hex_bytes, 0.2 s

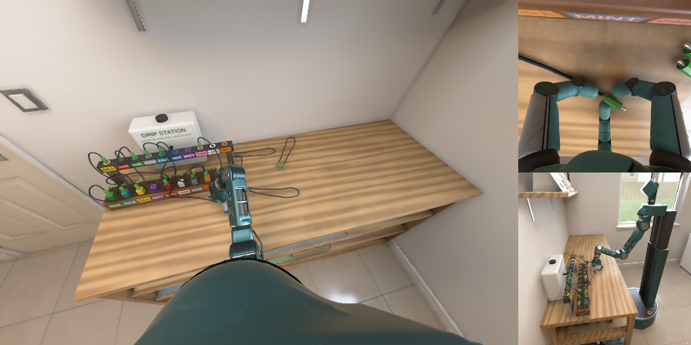R -156 708 399, 0 100 0, 97 0 -23, 24, tips 0 -19 135, 18 10 137, -18 10 137. Base. Camera 709, 0 77 64, 100 0 0

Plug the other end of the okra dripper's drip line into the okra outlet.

7FC80C815800800800D60800800800800800800800800800800800800
